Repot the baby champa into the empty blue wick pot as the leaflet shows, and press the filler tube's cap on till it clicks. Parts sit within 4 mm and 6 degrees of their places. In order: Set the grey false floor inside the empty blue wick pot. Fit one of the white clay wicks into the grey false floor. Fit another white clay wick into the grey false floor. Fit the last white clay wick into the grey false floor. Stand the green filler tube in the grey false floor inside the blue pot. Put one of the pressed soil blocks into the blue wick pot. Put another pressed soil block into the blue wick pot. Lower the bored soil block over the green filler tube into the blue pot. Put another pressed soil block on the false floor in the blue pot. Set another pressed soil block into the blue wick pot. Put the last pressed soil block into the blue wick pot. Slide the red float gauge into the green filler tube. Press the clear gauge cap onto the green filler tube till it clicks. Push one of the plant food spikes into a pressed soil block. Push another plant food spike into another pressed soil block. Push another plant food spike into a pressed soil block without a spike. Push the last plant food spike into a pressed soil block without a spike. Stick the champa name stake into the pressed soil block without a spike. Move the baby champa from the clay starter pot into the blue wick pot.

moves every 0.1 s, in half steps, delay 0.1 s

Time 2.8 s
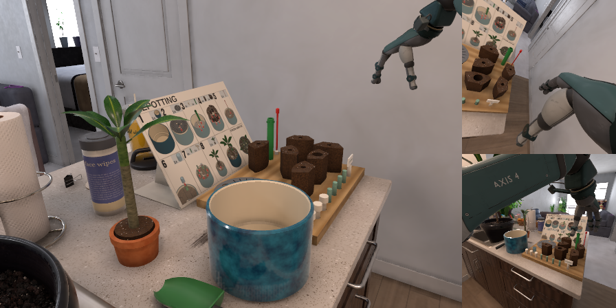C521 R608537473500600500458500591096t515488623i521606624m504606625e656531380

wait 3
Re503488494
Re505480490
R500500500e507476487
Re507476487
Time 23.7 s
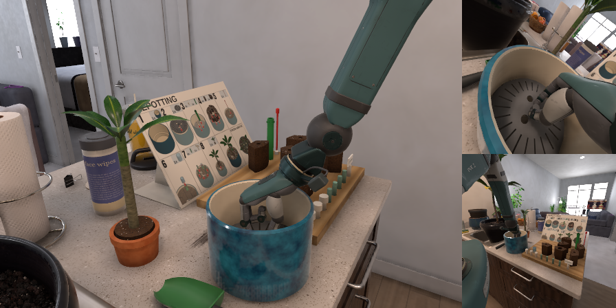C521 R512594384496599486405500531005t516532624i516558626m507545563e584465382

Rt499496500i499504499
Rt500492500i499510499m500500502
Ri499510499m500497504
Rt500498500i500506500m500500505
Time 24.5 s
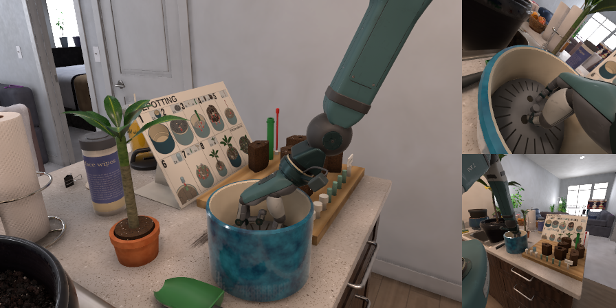C521 R512594384496599486405500531017t515525624i515569625m507544570e584465382

Rm499500502
hold
R500490500t500492500i500507500m500500501
R500474500
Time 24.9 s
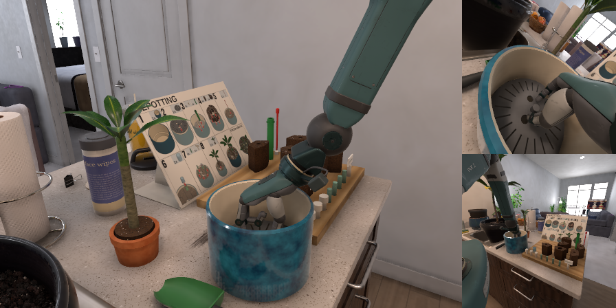C521 R512594384496599486405500531017t515525624i516570625m506543574e584465382

R504452504500502500500
R513430511500504500500
R524422524500506500500
R540426541500508500500
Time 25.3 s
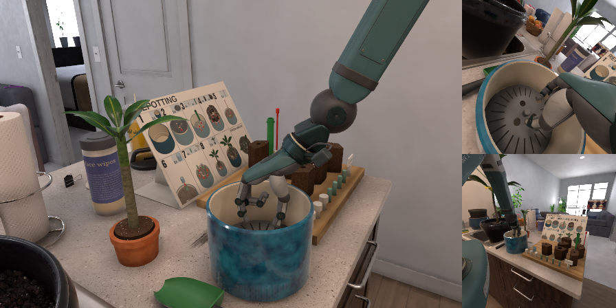C521 R513582386495599486405500532028t515517624i515576625m506543574e590458381

R553436553500512500500
R561448557500514498500
R568464558500514498500
R574480562502516500500
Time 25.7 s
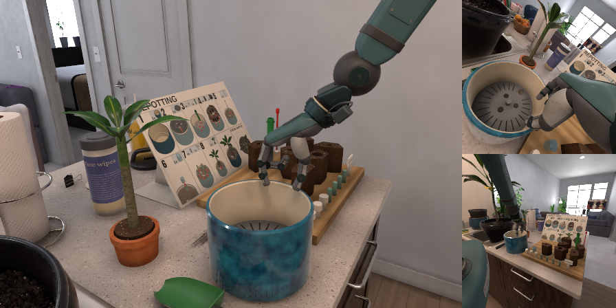C521 R525569397494599486409500541028t515517624i515576625m506543574e605447383

R571508556502516500500
R562542547500514498500
R545570534500510498500
R528586522502506498500
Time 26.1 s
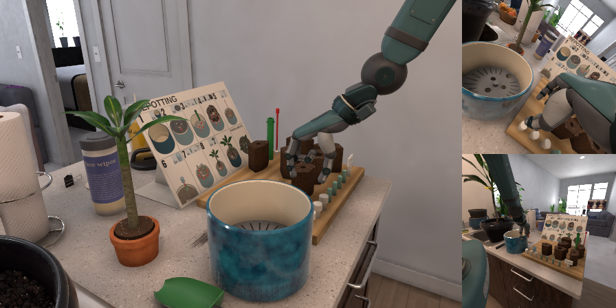C521 R540573407492599488414500551028t515517624i515576625m506543574e612444387

R515578511
R507558505
R504534504
R502514502
